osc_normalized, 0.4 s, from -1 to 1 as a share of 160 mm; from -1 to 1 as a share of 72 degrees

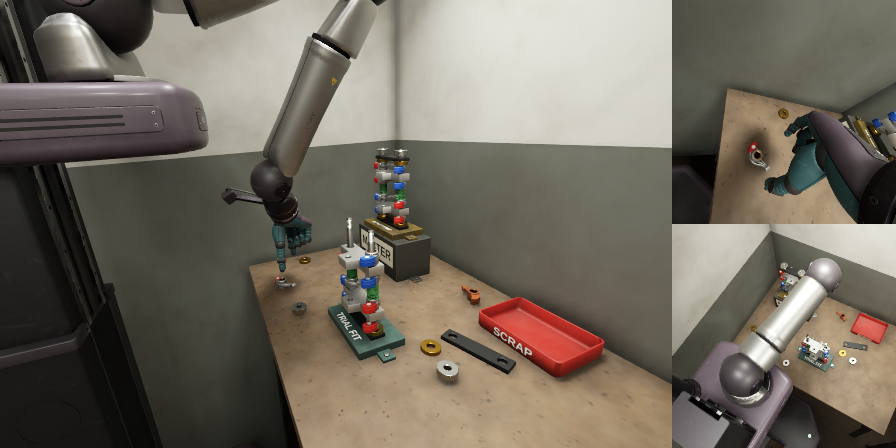R 286 163 80, -5 3 -100, 50 87 1, 50, tips 15 3 125, 15 91 125, 6 44 74, -10 40 66, -21 39 59. Base. Camera 165 -512 372, 33 89 -30, 93 -36 -6

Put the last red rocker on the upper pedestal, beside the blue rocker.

[-0.099, 0.004, -0.035, 0.164, 0.169, -0.249, -0.03, 0.000, 0.000, 0.000, 0.000, 0.000, 0.000, 0.000, 0.000, 0.000, 0.000, 0.000, 0.000, 0.000, 0.000, 0.000, 0.000, 0.000, 0.000]
